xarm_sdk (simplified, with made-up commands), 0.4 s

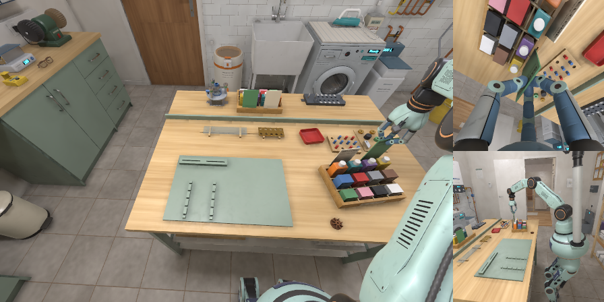R 517 -358 192, 1 -9 -100, 98 17 -1, 0, tips 0 -10 146, 7 3 145, -6 3 146. Base. Camera 47 214 683, 62 3 -78, 5 -100 0
arm.set_servo_cartesian([516.9, -357.6, 192.5, -179.7, 5.3, 100.1])
arm.set_gripper_position(0)
arm.move_thumb(0.0, -9.8, 146.5)
arm.move_index(6.6, 3.4, 145.3)
arm.move_middle(-5.5, 3.3, 145.8)
base.move(0.0, 0.0, 0.0)

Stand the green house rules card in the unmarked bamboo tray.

arm.set_servo_cartesian([516.9, -357.6, 187.4, -179.7, 5.4, 100.0])
arm.set_gripper_position(19)
arm.move_thumb(0.0, 8.2, 135.5)
arm.move_index(-1.4, -9.6, 137.3)
arm.move_middle(2.5, -10.7, 137.8)
base.move(-0.1, -0.2, 0.0)
